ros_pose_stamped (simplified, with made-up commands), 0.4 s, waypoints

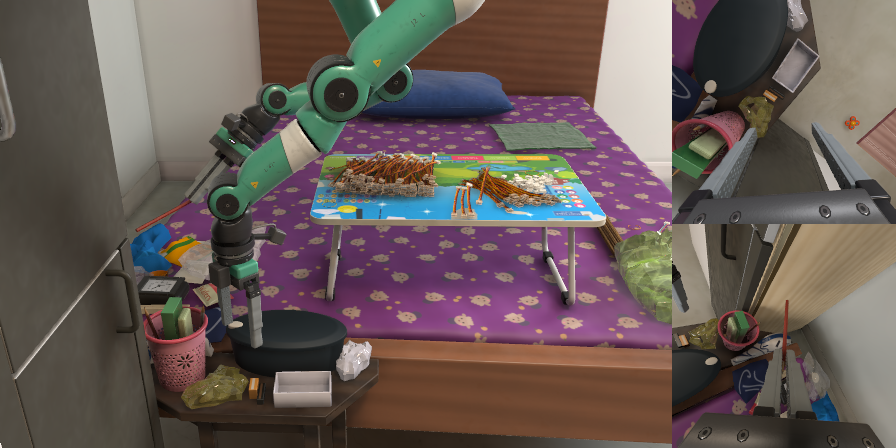R 264 -276 799, 72 -15 -67, 20 -89 42, 5. L 335 -24 648, 0 0 -100, 0 100 0, 80. Base. Camera 825 820 1281, -58 -70 -42, -76 65 -2
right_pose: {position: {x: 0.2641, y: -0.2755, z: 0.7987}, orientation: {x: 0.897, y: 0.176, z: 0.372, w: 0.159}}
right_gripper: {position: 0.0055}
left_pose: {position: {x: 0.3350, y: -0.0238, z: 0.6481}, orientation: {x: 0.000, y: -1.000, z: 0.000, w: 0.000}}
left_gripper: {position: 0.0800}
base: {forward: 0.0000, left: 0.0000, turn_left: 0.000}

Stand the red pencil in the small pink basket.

right_pose: {position: {x: 0.2531, y: -0.2602, z: 0.7896}, orientation: {x: 0.786, y: 0.485, z: 0.284, w: 0.257}}
right_gripper: {position: 0.0000}
left_pose: {position: {x: 0.3351, y: -0.0238, z: 0.6481}, orientation: {x: 0.000, y: -1.000, z: 0.000, w: 0.000}}
base: {forward: -0.0001, left: 0.0001, turn_left: 0.000}
